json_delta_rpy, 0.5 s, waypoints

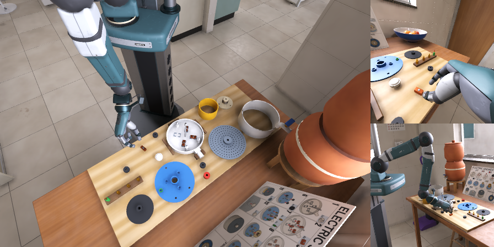R 464 151 61, 18 51 -84, 94 -34 0, 12, tips 15 28 125, 15 66 125, 6 43 74. Base. Camera 732 419 748, -51 -10 -86, -23 97 2

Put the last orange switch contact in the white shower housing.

{"arm": {"position": {"x": 7.9, "y": 26.4, "z": -19.8}, "rotation": {"roll": 0.0, "pitch": 0.0, "yaw": 2.8}, "grip": 0.13, "thumb": {"thumb_x": -0.3, "thumb_y": -0.7, "thumb_z": 0.2}, "index": {"index_x": -0.2, "index_y": 0.2, "index_z": 0.0}, "middle": {"middle_x": -0.1, "middle_y": 0.0, "middle_z": 0.1}}}
